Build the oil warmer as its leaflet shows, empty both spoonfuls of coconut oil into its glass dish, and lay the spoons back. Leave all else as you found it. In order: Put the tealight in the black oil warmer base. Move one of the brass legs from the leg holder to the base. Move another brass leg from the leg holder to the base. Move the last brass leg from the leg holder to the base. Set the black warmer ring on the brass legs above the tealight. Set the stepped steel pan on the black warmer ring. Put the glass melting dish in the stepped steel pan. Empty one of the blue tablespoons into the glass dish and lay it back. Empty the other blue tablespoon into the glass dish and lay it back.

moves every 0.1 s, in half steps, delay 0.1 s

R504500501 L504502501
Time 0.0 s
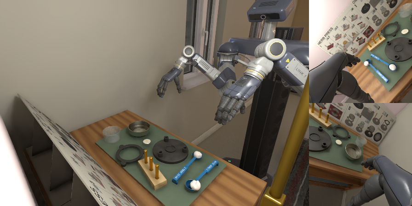C524 R520590483500600499411500454096t515488623i521606624m504606625r487607622l472604602e601584476 L565575389500600499589500546096t515512623i521394624m504394625r487393622l472396602e651570378

hold
R503496499
R503492499e482490505 L504502498e482492505
R504488498e482484505 Le482492505
R504484498e483482503 Le485490504
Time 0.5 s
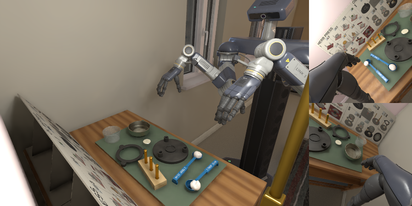C524 R520588483500600499411500455096t515488623i521606624m504606625r487607622l472604602e601583476 L565575389500600499589500546096t515512623i521394624m504394625r487393622l472396602e651570378

R503482499e482480505 Le485490504
R503476499e482474505 Le485488504
R504474501e483472503 L503504499e487488506
R506470499e483468503 Le487486506
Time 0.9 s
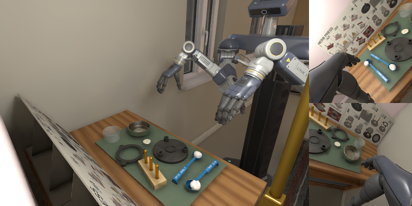C524 R520584483500600499411500455096t515488623i521606624m504606625r487607622l472604602e601579476 L565575389500600499589500546096t515512623i521394624m504394625r487393622l472396602e652569379

R504468498e482464505 Le488484507
R503464499e482462505 Le488482507
R504464501e481460504 Le490482508
R504460501e481458504 Le490482508
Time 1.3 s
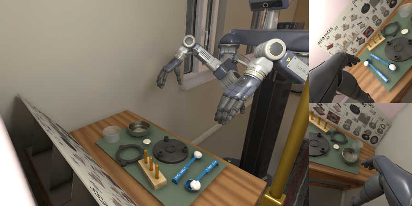C524 R520576483500600499411500454096t515488623i521606624m504606625r487607622l472604602e601572476 L565575389500600499589500546096t515512623i521394624m504394625r487393622l472396602e654566380

R504458498e481456504 Le490480508
R504458498e481456504 Le489480509
R504456498e481456504 Le489480509
R503456499e481454504 Le489478509
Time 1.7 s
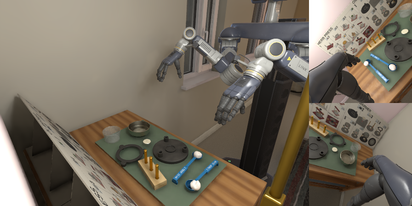C524 R520567483500600499411500455096t515488623i521606624m504606625r487607622l472604602e601562476 L565575389500600499589500546096t515512623i521394624m504394625r487393622l472396602e657563381

R503456499e481454504 Le489478509
R504456501e479454506 Le489478509
R506456499e479454506 Le489476509
R504458498e481454504 Le489476509
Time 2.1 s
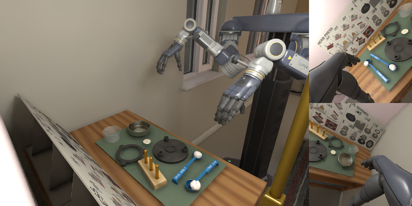C524 R520557483500600499411500455096t515488623i521606624m504606625r487607622l472604602e601553476 L565575389500600499589500546096t515512623i521394624m504394625r487393622l472396602e660560383

R504460498e481456504 Le486476510
R504460498e479458506 Le486476510
R504462501e479458506 Le486474510
R504466501e482460505 Le486474510
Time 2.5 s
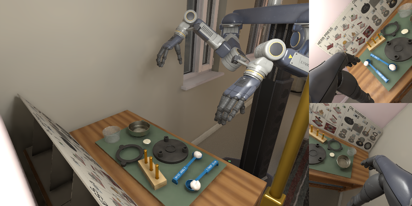C524 R520548483500600499411500454096t515488623i521606624m504606625r487607622l472604602e601544476 L565575389500600499589500546096t515512623i521394624m504394625r487393622l472396602e663556385

R506468499e481464504 Le484476509
R504470498e479468506 L506500499e482478505
R504474498e478470504 Le481480504
R503478499e478474504 L504500498e479482503
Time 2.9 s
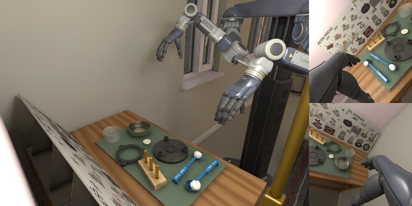C524 R520541483500600499411500454096t515488623i521606624m504606625r487607622l472604602e602536476 L565575390500600499589500546096t515512623i521394624m504394625r487393622l472396602e665552388

R506482499e478478504 Le477484502
R506484499e478482504 Le477486502
R504488498e478484504
R503492499
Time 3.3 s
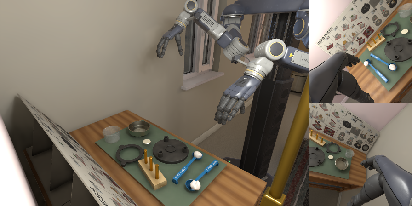C524 R520537483500600499411500454096t515488623i521606624m504606625r487607622l472604602e602532476 L565575389500600499589500546096t515512623i521394624m504394625r487393622l472396602e666550389

hold
hold
hold
L511500502500504500500
R506500499 L521500509500510500500
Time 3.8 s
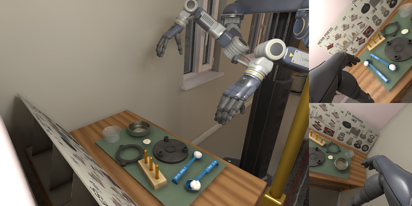C524 R520536483500600499411500454096t515488623i521606624m504606625r487607622l472604602e602531476 L565575389500600499589500546096t515512623i521394624m504394625r487393622l472396602e666550389

L532502517502520501500
L539502524502526501500
L542500523502528501500
L541500522502526501500e514494500
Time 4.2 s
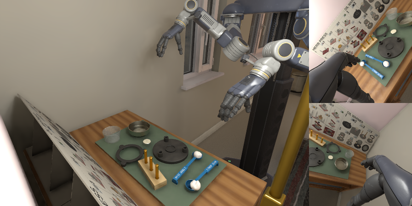C524 R520536483500600499411500454096t515488623i521606624m504606625r487607622l472604602e602531476 L572575394500600500595500531096t515512623i521394624m504394625r487393622l472396602e672551391

L534502518500520500500
L524504511500514500500
L513504506501508498500
hold
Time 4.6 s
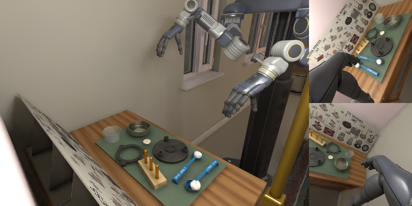C524 R520536483500600499411500454096t515488623i521606624m504606625r487607622l472604602e602531476 L577575397499600500598501518096t515512623i521394624m504394625r487393622l472396602e679552393

hold
L504502498502500501500
hold
hold
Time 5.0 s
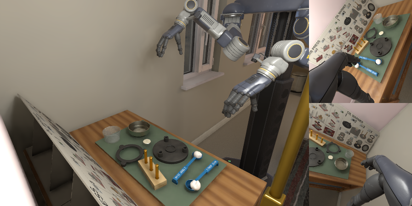C524 R520536483500600499411500454096t515488623i521606624m504606625r487607622l472604602e602531476 L577575397500600500599500517096t515512623i521394624m504394625r487393622l472396602e679552392

hold
L506502499
L508502498
L509504497
L509504497
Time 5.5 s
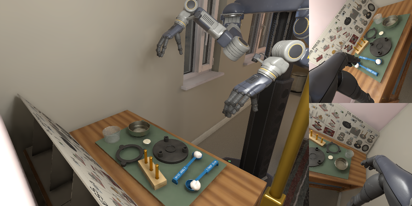C524 R520536483500600499411500454096t515488623i521606624m504606625r487607622l472604602e602531476 L577575397500600500599500517096t515512623i521394624m504394625r487393622l472396602e680552393

hold
hold
hold
Le469506496
Le458530516
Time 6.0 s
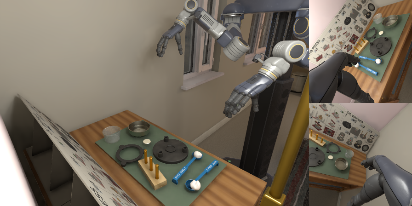C524 R520536483500600499411500454096t515488623i521606624m504606625r487607622l472604602e602531476 L578575397500600500599500517096t515512623i521394624m504394625r487393622l472396602e680552393

Le449548533
Le446548538
Le446542538
L504502498e444536537
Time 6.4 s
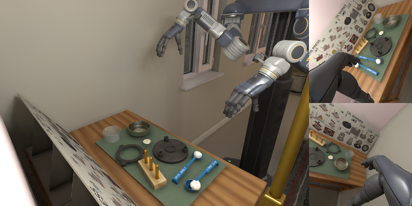C524 R520536483500600499411500454096t515488623i521606624m504606625r487607622l472604602e602531476 L578575397500600501598500517096t515512623i521394624m504394625r487393622l472396602e675562401

Le445530536
Le449526533
Le451520530
hold
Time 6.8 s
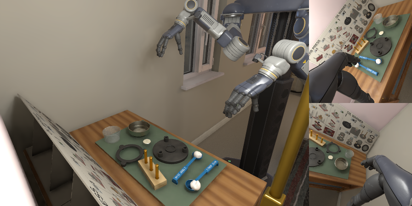C524 R520536483500600499411500455096t515488623i521606624m504606625r487607622l472604602e602531476 L578575397500600501598500517096t515512623i521394624m504394625r487393622l472396602e667571412

L506502499e477498499
hold
hold
hold
